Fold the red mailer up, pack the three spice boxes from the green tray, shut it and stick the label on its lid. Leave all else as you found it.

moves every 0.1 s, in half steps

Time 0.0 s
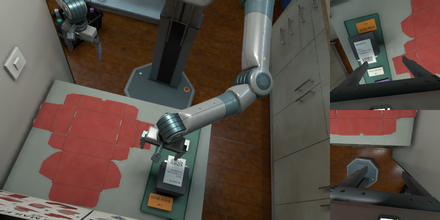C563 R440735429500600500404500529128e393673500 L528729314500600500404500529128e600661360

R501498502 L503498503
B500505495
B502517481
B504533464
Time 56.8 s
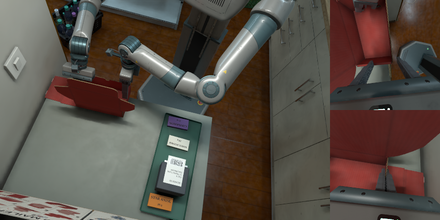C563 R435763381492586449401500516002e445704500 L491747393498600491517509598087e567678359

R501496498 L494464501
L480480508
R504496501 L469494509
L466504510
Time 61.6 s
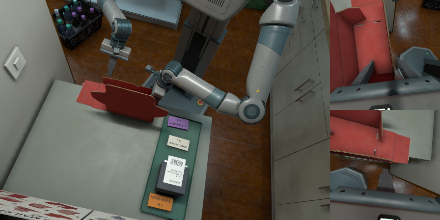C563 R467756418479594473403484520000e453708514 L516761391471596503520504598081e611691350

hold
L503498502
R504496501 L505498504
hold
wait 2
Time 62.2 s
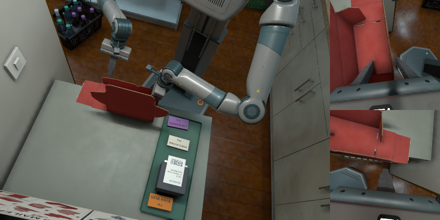C563 R468756418479594473403484520000e453708514 L516761391471596503520504598081e611691350

hold
L500506493
R501500496 L501512486500498500494
R497502473500498500500 L502520487
R492506447 L501522491
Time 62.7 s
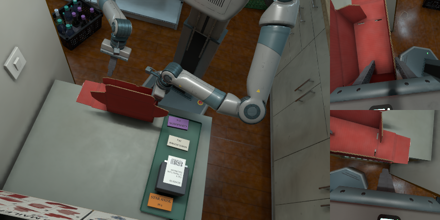C563 R468756417479594473403485520000e453709513 L516763389471596502520504598075e612691351

R487504429502498501500 L502524497
R486500423 L503526500
R495498425503500500500 L503528500
R508498424504500498500
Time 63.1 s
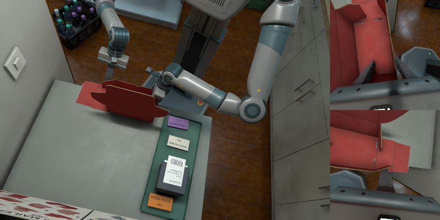C563 R466757405479594474403484519000e454711501 L516764389470595500519506598075e612692351

R526498430506502499500
R540498438506502499500
R556498454506500499500
R568500470
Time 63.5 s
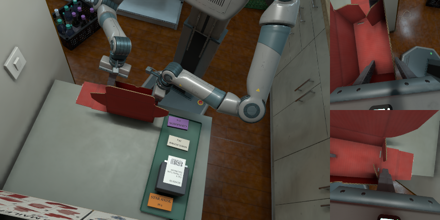C563 R469757396480595477403484520000e458714488 L516764389470595499519507598075e612692351

R576500494504500501500
R571500512
R551500515503502500500
R520500510
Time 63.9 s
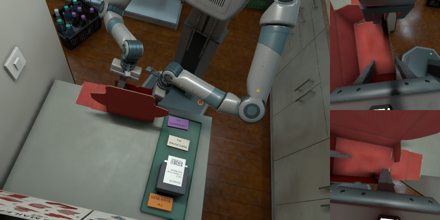C563 R482757395480596479403484519000e465717483 L516764389469595499519507598075e612692351

R474498496
R431498492504500498500
R407498512
R404498537
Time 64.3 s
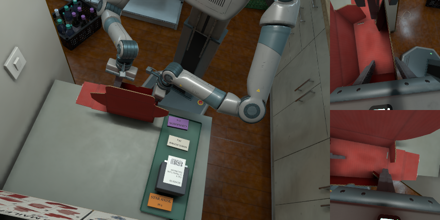C563 R474757394481596481403484519000e461715484 L516764389469595499519507598074e612692351

R419502557490498500500
R433504562476498502500e454466632
R443506558463496503500
R450500552458496504500
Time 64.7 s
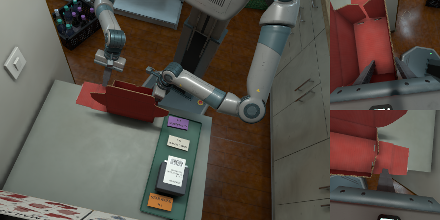C563 R463757403481595474403486520000e453710503 L516764389469595499519507598075e612692351

R454500550456494503500
R454498550455494504500
R454500550455494504500
R456506547455494504500
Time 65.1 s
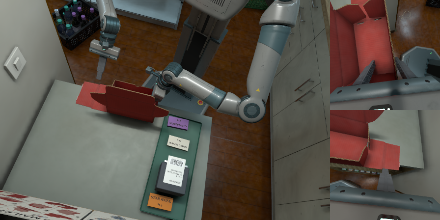C563 R454758412480583448403489520000e450700530 L516764389470595499519507598075e612692351

R458528531456494505500
R462554512456494505500
R467570484463496507500
R473568463471496506500
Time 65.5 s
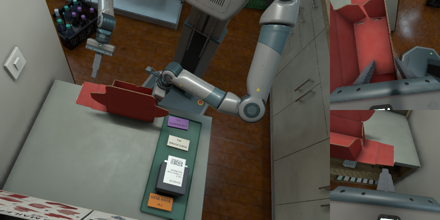C563 R447765416480567429402492519000e456697545 L516764389470595499519507598075e612692351

R484546461
R492524474
hold
hold
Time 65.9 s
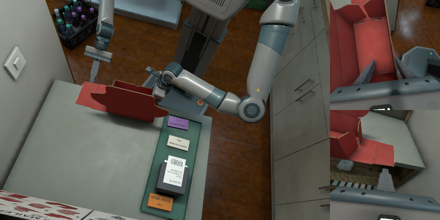C563 R445771411480562424402491519000e460702542 L516764389470595499519507598074e612692351

hold
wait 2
R500498497
R498500496
hold
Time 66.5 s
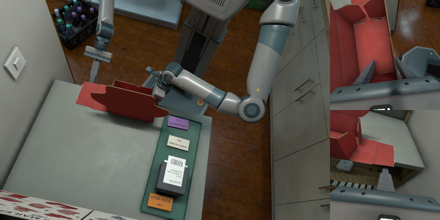C563 R445771411480562424402491519000e460702542 L516764389470595499519507598075e612692351

R500500497
hold
hold
R497498483499498502500
R493496468500496500500
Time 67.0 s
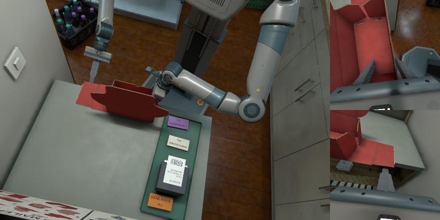C563 R444771409480561424402491519000e460702541 L516764389470595499519507598075e612692351

R494486461500496497500
R497472466501496491500
R509452477503498485500
R521434485506498477500
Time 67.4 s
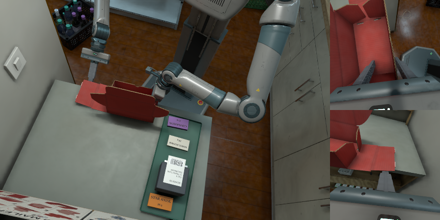C563 R444766404484563424402496517000e454700537 L516764389470595499519507598075e612692351

R534426490511500471500
R547422492516498465500
R560424492524496463500
R570426492529494467500
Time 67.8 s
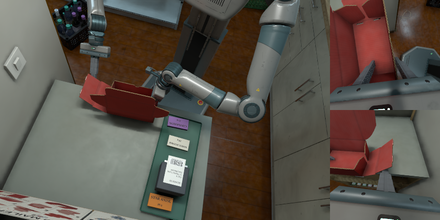C563 R450755403496570429402511517000e443691533 L516764389470595499519508598075e612692351

R576430491533494475500
R578434488535494483500
R572438478535494496500
R568440471536494509500
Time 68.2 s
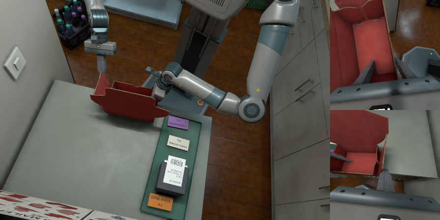C563 R462744402506582444403519517000e436689521 L516764389469595499519508598075e612692351

R566450467537494517500
R569462466538496523500
R572478466538496520500
R576496464536498511500
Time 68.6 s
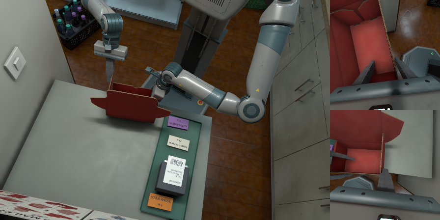C563 R471737396494593464402501518000e438696496 L516764388470595497519508598076e612692351

R584520462536498501500
R578542460535500493500
R550558462526500494500
R525572466517500497500
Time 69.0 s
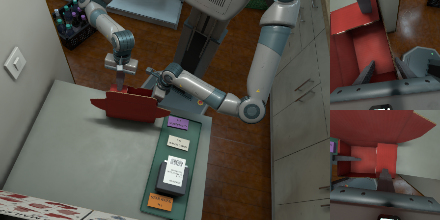C563 R483744390496598481401499517000e445701475 L516764388469595498519508598076e612692351

R506578467508500506500
R498580469503500512500
R497578473501500516500
R497570480503500517500
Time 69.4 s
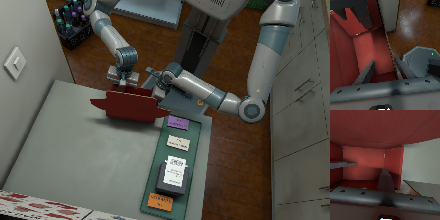C563 R483757385489598485402492517000e451704470 L516764388469595498519508598076e612692351

R486548492501500513500 L509526509
R473524500 L511526508
R458502507 L513528507
R451492509 L515530506
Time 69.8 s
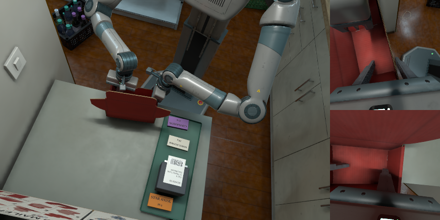C563 R480761385486598485402489516000e452705470 L516764388468595499519508598076e612692351

R451486509e469478515 L518532506
R450484508
R459486505
R472486504 L519534504
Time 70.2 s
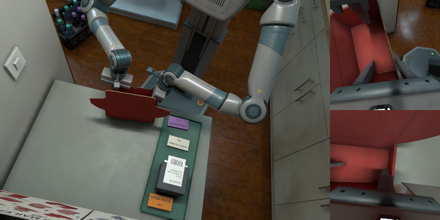C563 R475760386487598485402490516000e448703472 L516764388467594499521508598076e614692351

R479484502
hold
R480494500
R482508501 L519534504
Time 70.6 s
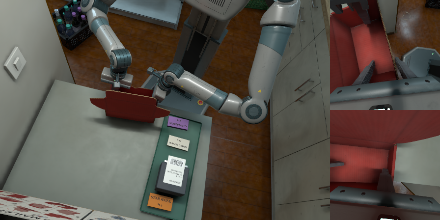C563 R475760386487598485402489516000e448703472 L516764388466594499521508597076e614692351

R482520501
R482530501
R482532501
hold
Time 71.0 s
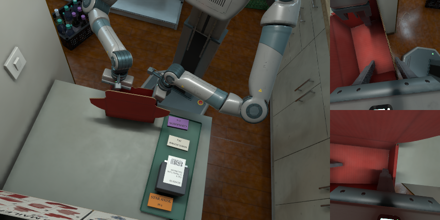C563 R475762386486598484402488516000e449703473 L516764388466594499521509597076e614692351

hold
hold
hold
hold
R494502488502496501500 L513520502510490490500
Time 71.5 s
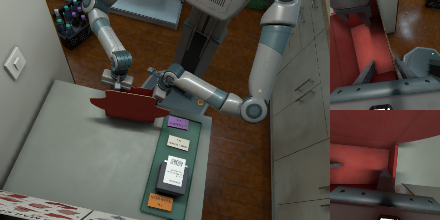C563 R475763386486598484402488516000e449704473 L516764388466594499521509597076e614692351

R503492472502490501500 L506506499510484490500
R508486449493488503500 L498492499510478490500
R512478432482488502500 L492480497509480494500
R515478422470490500500 L492478501507486497500
